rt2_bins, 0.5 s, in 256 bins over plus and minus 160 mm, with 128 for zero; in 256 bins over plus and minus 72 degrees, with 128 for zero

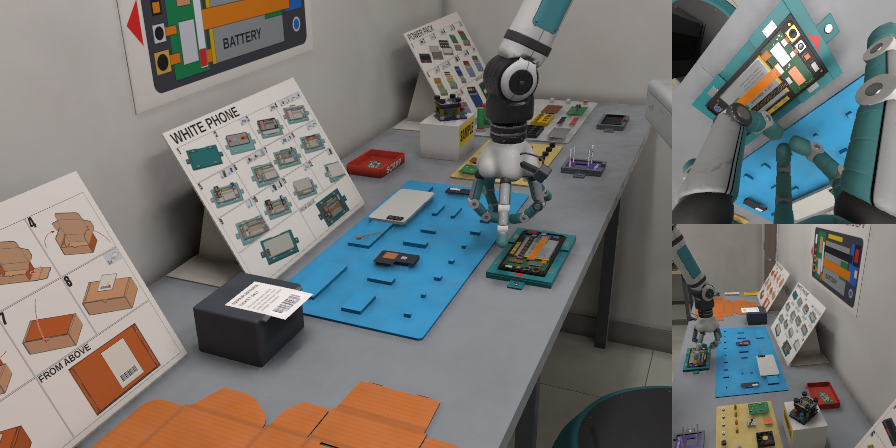R 438 159 61, 0 0 -100, 92 -40 0, 13, tips 0 -15 132, 112 -37 129, 9 11 133, -9 11 132, -112 -37 130. Base. Camera 519 1361 576, 16 -90 -39, -99 -15 -6

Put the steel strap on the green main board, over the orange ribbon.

0 240 110 129 128 128 101 233 128 128 128 128 128 128 128 128 128 128 128 128 127 128 127 128 128 128
